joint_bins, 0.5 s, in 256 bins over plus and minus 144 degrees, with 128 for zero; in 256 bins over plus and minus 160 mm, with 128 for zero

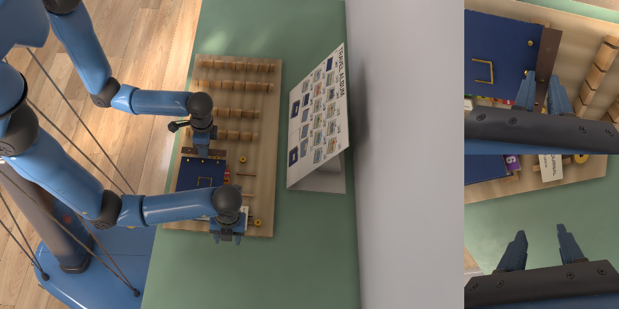R joints -2 13 93 0 -106 95, 514 -202 100, 0 0 -100, 100 -5 0, 48. L joints -17 1 106 0 -107 14, 424 110 91, 1 0 -100, 6 100 0, 23. Torso joints 751. Base. Camera 545 -805 1399, -2 57 -82, 100 4 0

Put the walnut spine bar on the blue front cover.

128 128 128 128 128 128 130 125 129 126 128 129 132 1 128 128 128 128
